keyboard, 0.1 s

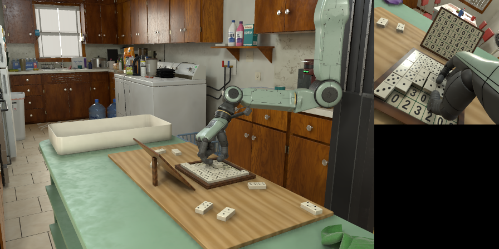R 98 405 1153, 11 98 -16, -87 2 -50, 11, tips 23 35 129, 24 75 131, 8 54 75, -13 51 67. Camera 446, 0 22 98, 100 0 0

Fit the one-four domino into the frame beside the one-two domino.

> a1 f1 s2 x11
